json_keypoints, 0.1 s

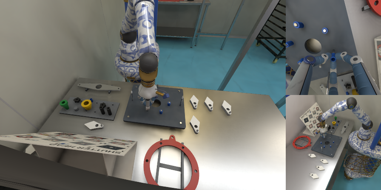R 503 194 90, 0 0 -100, 62 -78 0, 11, tips 0 -14 146, 12 7 146, -11 6 146. Base. Camera 924 245 620, -67 -12 -73, -16 99 -1
{"arm": {"points": [503.8, 193.7, 209.8, 493.9, 206.3, 89.9, 513.0, 182.1, 89.7], "thumb": [0.0, -14.0, 146.1], "index": [12.0, 6.8, 145.6], "middle": [-10.9, 6.1, 145.7]}, "base": [0.0, 0.0, 0.000]}

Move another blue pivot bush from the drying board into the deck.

{"arm": {"points": [503.4, 192.6, 209.1, 497.2, 201.6, 89.2, 509.6, 185.9, 89.1], "thumb": [0.0, -7.1, 142.6], "index": [3.3, 1.9, 140.9], "middle": [-2.2, 1.2, 141.0]}, "base": [0.0, 0.1, 0.000]}
